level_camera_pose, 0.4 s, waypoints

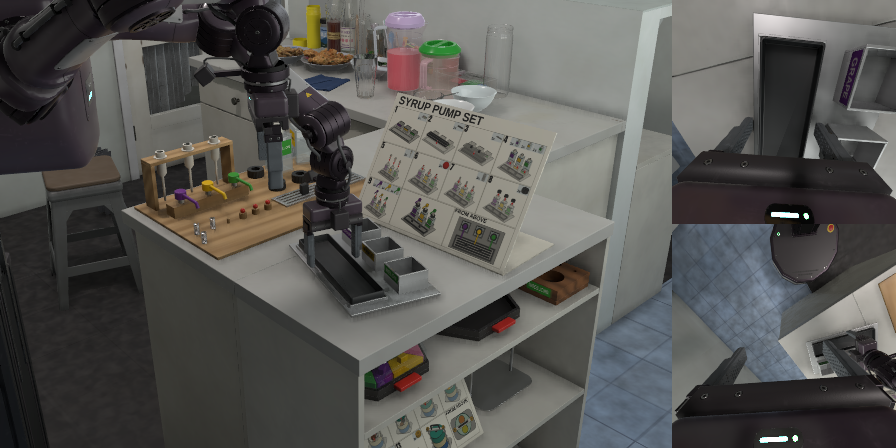R -106 434 1118, 0 100 0, -21 0 98, 110. L -16 751 1425, 0 100 0, 91 0 41, 88. Base. Camera 783, -1 43 90, 100 1 0
R474609530500600500479500598110 L496688606500600500591500541088 B500500500

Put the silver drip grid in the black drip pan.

R473609530500600500479500598110 L496681607500600500591500541088
